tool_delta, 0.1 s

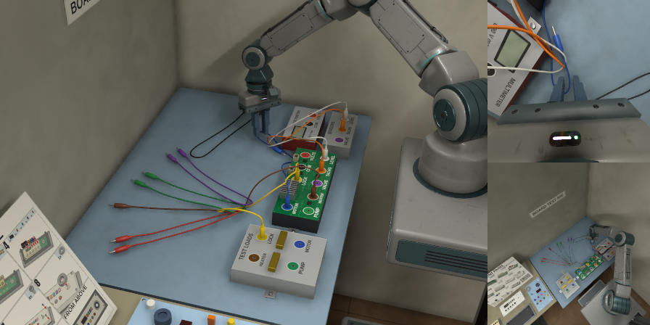R 62 973 1503, 6 99 -12, -88 -1 -48, 17. Base. Camera 1008, 1 58 81, 100 -1 0

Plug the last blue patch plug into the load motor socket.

R499500505 B500500500
